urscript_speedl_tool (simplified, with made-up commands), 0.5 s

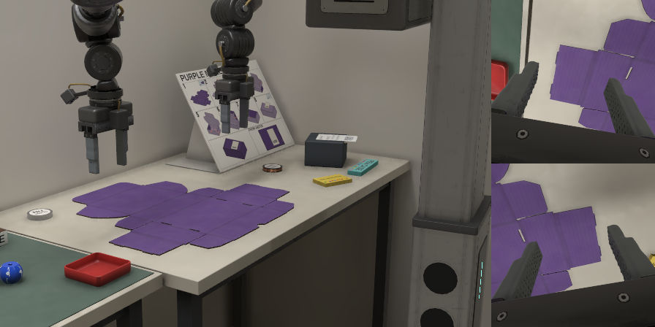R -25 379 1857, 0 100 0, 54 0 84, 70. L -277 378 1466, 0 100 0, 54 0 84, 70. Base. Camera 540, 0 25 97, 100 0 0

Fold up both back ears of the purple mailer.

right: speedl(in_tool([0.040, -0.035, 0.165, 0.00, -0.01, 0.00]), a=5)
right: rq_move(254)
left: speedl(in_tool([0.038, 0.052, 0.164, 0.00, -0.01, 0.00]), a=5)
left: rq_move(255)
set_base([0.000, 0.000, 0.000])
